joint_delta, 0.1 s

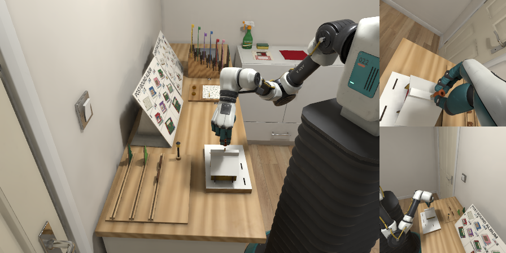R joints -2 32 134 55 -89 -21, 363 -219 188, 0 0 -100, 62 78 0, 7, tips 15 35 124, 23 55 125, 5 58 125, -10 43 56, -22 41 51. Torso joints 457. Base. Camera 793 474 810, -31 -76 -57, -92 38 0

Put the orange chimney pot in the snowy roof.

R495523487534531507493t501511496i499495498m500495498r500499500l501499500 B500500500
